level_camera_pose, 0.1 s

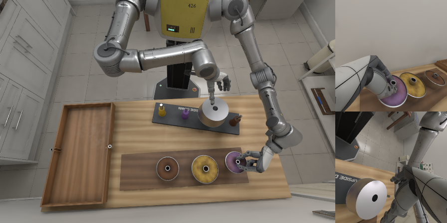R 229 657 357, 24 84 -48, 62 25 74, 104, tips 9 -10 133, 25 110 136, 6 112 135, -11 112 131. L 327 769 59, -70 71 5, 8 0 100, 5, tips 16 -36 134, 17 -65 135, 7 -48 68, -11 -47 60. Base. Camera 937, -1 92 38, 100 1 0
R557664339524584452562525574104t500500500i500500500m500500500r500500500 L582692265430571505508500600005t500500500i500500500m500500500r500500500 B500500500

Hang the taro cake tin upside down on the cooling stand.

R551660335521573435558544568103i500502500 L577681266430571507510500599000t501484495i502515495m500501500
